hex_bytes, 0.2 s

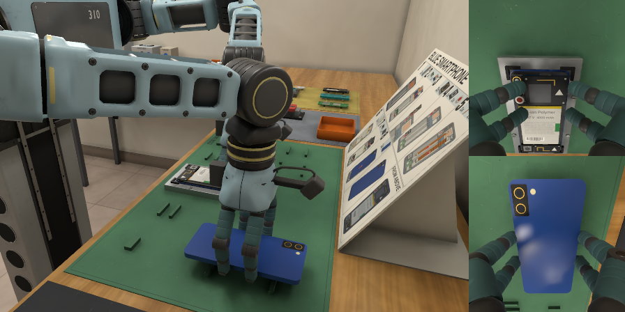R 23 312 371, 0 100 0, -32 0 -95, 71, tips 19 -43 131, 19 44 131, -19 44 131, -19 -43 131. L 17 321 575, 0 100 0, -31 0 -95, 44, tips 19 30 114, 19 -30 114, -19 -30 114, -19 30 114. Base. Camera 349, 1 42 91, 100 -2 0

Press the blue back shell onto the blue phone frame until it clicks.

8008007AB8008008008078008008008008008008008008008008008008008008008008008009B0800800800800800800800800800800800800800800800
